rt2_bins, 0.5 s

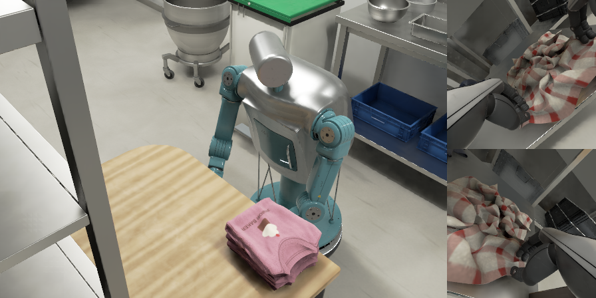R 578 -107 315, 4 -1 -100, 97 -25 4, 23, tips 15 30 123, 21 67 125, 4 69 125. L 559 107 316, 1 0 -100, -100 0 -1, 0, tips 16 -42 123, 22 -57 125, 4 -56 125. Base. Camera 1269 903 1848, -53 -58 -62, -74 67 0

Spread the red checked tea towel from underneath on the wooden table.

0 128 127 128 128 128 128 204 128 137 127 128 122 127 128 126 127 128 128 128 128 128 128 255 128 128 128 128 128 128 128 128 128 128 128 128
